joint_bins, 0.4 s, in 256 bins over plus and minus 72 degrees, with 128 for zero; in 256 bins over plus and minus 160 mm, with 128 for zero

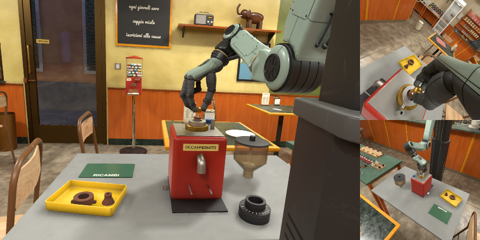R joints -17 16 97 40 -111 -79, 471 247 298, 0 0 -100, -36 93 0, 15, tips 20 39 148, 31 73 150, 8 74 149, -13 52 67. Torso joints 835. Camera -325 216 418, 97 11 -21, 12 -99 5

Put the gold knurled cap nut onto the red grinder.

128 127 126 127 131 126 1 128 128 128 128 128 128 128 128 128 128 128 128 128
